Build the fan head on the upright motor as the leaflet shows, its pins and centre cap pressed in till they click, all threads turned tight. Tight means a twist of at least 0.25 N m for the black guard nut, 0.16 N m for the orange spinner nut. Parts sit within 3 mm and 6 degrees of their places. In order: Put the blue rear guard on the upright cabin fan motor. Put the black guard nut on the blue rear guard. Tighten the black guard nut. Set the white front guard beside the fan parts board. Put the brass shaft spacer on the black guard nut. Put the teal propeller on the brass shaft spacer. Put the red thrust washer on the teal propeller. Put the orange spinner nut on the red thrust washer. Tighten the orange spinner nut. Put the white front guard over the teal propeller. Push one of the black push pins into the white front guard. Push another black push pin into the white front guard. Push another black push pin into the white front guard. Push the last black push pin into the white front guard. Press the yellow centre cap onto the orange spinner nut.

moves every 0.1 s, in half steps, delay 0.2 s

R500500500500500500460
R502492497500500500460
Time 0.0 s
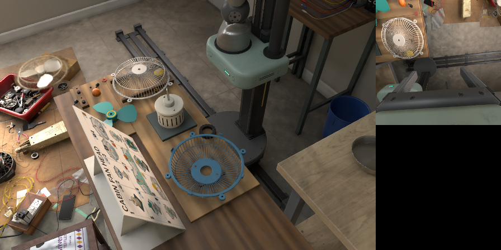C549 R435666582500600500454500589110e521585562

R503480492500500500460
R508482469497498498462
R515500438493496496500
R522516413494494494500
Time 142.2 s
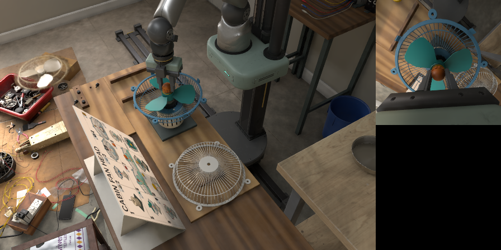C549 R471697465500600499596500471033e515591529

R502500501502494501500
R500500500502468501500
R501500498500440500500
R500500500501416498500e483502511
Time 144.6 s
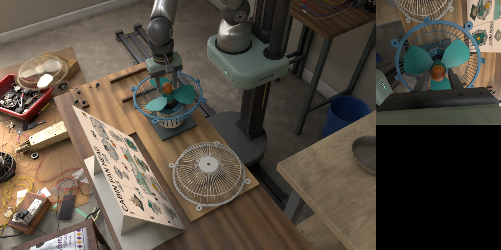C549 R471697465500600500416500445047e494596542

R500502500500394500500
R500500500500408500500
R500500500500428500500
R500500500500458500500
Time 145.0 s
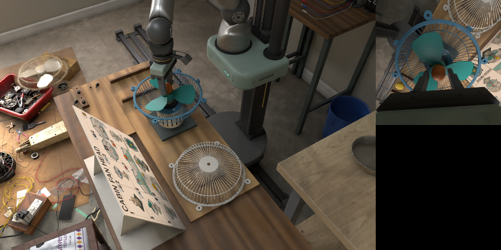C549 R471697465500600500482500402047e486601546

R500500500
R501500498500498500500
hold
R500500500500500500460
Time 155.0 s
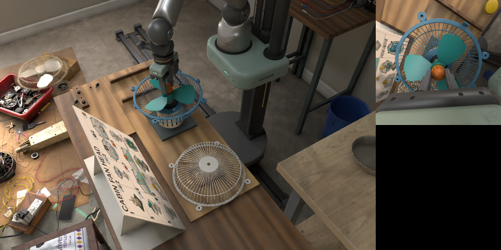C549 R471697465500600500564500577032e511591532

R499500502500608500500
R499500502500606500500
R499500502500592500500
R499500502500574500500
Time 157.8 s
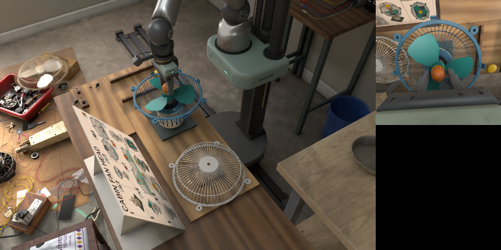C549 R471697465500600500435500576047e504592536

R500500500500390500500
R500500500500392500500
R500500500500392500500e469512518
R500500500502392501500
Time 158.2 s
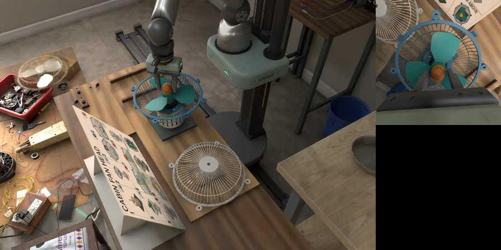C549 R471697465500600500400500504047e500594539

R500500500502392501500
R501500498500390500500
R500502500500390500500
R499502502500392500500e460522521
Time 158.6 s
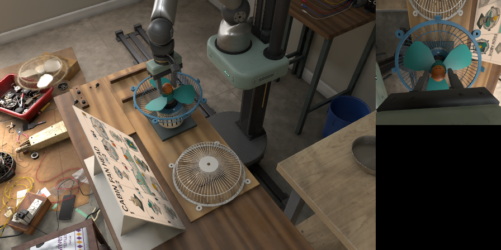C549 R471697465500600500430500429047e493597542

R500500500501400498500
R500500500500416500500
R500500500500442500500
R502500501500474500500
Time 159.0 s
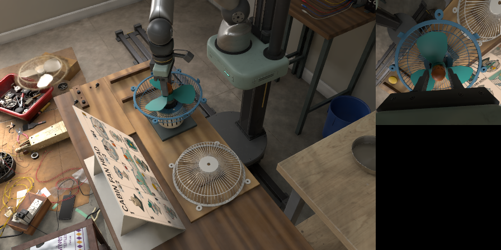C549 R471697465500600500496500400047e485601546

hold
hold
R500500500
R498500499500502500460
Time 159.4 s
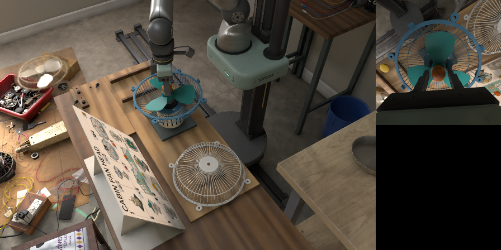C549 R471697465500600500508500400047e484602547

R500500500500500500460
R500500500500500500468
hold
R500500500500516500500
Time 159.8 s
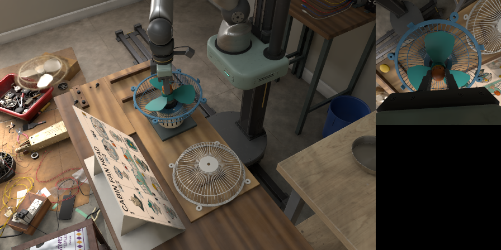C549 R471697465500600500508500400031e484602547

R500500500500542500500
R500500500500570500500
R500500500500590500500
R500500500500600500500
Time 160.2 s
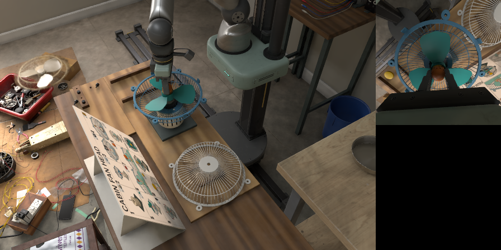C549 R471697465500600500478500402031e487600545

R500500500500604500500
R500500500500604500500
R500500500500604500500e524488485
R498500499500604500500
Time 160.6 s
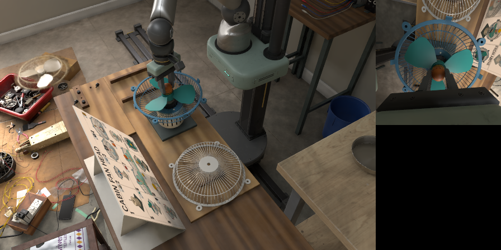C549 R471698465500600500416500446031e495596541

R498500499500604500500
R498500499500604500500
R498500499500604500500
R498500499500604500500
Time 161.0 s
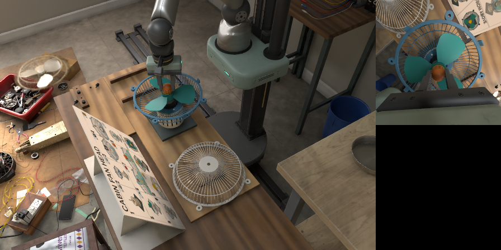C549 R471698465500600500402500522031e500594538

R498500499500604500500
R498500499500604500500
R498500499500604500500
R497500501500604500500e512498493
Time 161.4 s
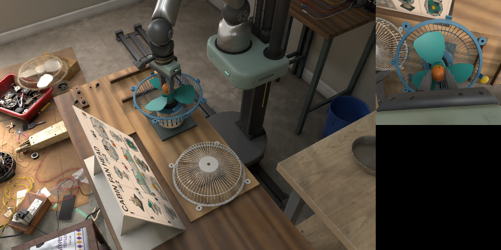C549 R471698465500600500447500585031e505592535

R497500501499604502500
R497500501500604500500
R497500501500604500500
R497500501500604500500
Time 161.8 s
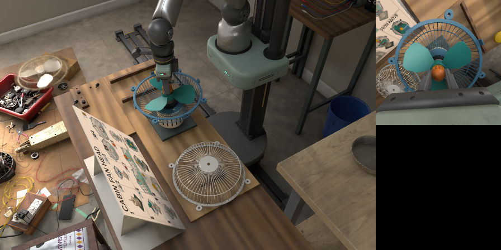C549 R471698465500600500523500597031e508592533

R497500501502604501500
R497500501502596501500
R497500501500582500500
R497500501500558500500
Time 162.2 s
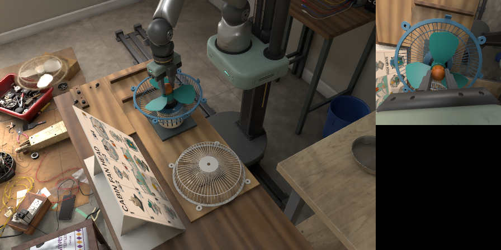C549 R471698465500600500583500555031e512591530

R499500502500528500500
hold
hold
R498500499500514500500
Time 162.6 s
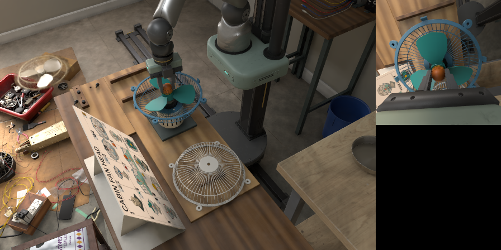C549 R471698465500600500594500533032e513591530

R498500499500526500500
R498500499500530500500
R498500499500530500500
R498500499499520502500
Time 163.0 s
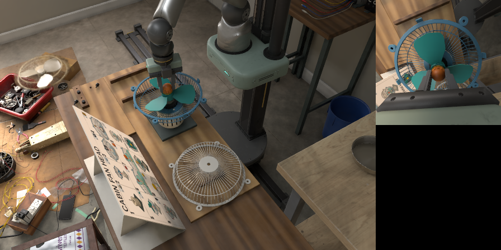C549 R471698465500600500598500520032e513591529

hold
hold
R498500499500502500515
R500500500
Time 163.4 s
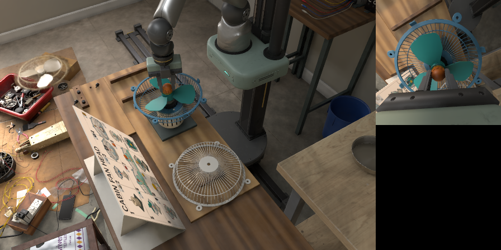C549 R471698465500600500599500513032e514591529

R500500500
R502500501500500500500
R500500500
hold
hold
